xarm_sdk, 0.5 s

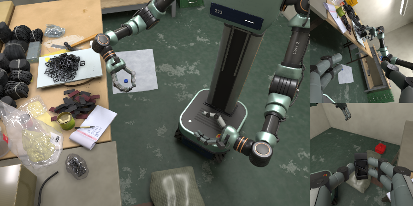R 538 -275 167, 23 82 -52, 96 -27 1, 24, tips 0 -20 145, 12 20 146, -12 20 146. L 539 95 174, -7 -99 -13, -49 -8 87, 75, tips 0 47 145, 12 -46 146, -12 -45 146. Camera 1045 251 985, -48 -37 -80, -57 82 -3
right.set_servo_cartesian([537.9, -274.5, 166.9, 178.9, -58.5, 75.5])
right.set_gripper_position(159)
right.move_thumb(0.0, -20.5, 144.7)
right.move_index(11.5, 20.3, 146.3)
right.move_middle(-11.5, 20.3, 146.3)
left.set_servo_cartesian([539.4, 95.2, 173.5, 98.9, -28.9, -8.3])
left.set_gripper_position(508)
left.move_thumb(0.0, 46.9, 145.2)
left.move_index(11.5, -45.5, 146.5)
left.move_middle(-11.5, -45.5, 146.5)

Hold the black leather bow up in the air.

right.set_servo_cartesian([537.0, -159.5, 203.6, 177.2, -78.6, 75.3])
right.set_gripper_position(59)
right.move_thumb(0.0, -14.9, 142.9)
right.move_index(11.5, 16.0, 144.8)
right.move_middle(-11.5, 16.0, 144.8)
left.set_servo_cartesian([549.9, 21.5, 200.9, 93.9, -11.7, -13.5])
left.set_gripper_position(511)
left.move_thumb(0.0, 47.0, 145.1)
left.move_index(11.5, -45.9, 146.5)
left.move_middle(-11.5, -45.9, 146.5)
